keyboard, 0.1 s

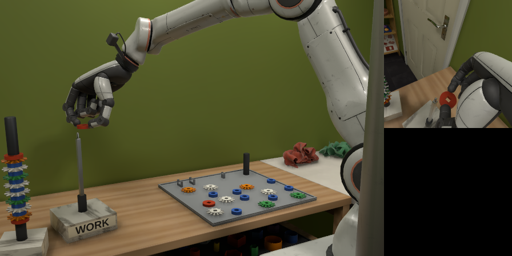R -283 183 975, -17 93 -31, -88 0 48, 17, tips 24 39 155, 24 93 157, 9 63 96, -14 59 85, -30 57 77. Base. Camera 448, 0 19 98, 100 1 0

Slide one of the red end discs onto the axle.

> a2 s4 e1 x15
